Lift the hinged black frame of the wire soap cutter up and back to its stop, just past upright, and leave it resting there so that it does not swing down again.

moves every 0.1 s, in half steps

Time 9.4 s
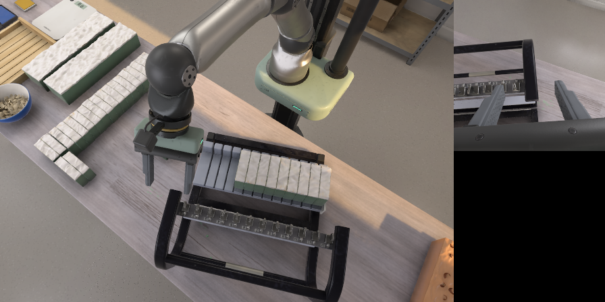C564 R469641300488586450402500522066e526610403

hold
hold
hold
hold
hold
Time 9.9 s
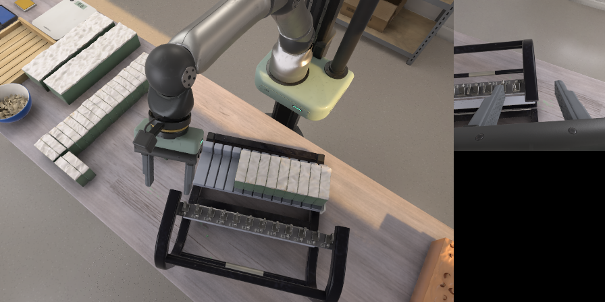C564 R469641300489586451402500522066e526610402

hold
hold
hold
hold
hold
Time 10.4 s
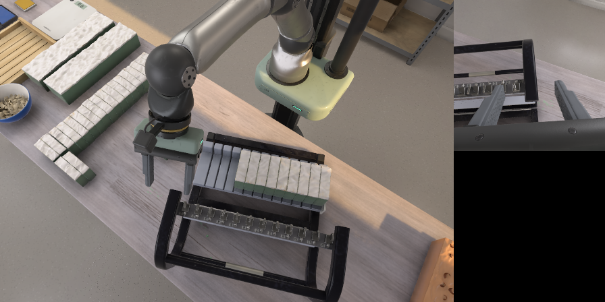C564 R469641300489586451402500522066e526610402

done
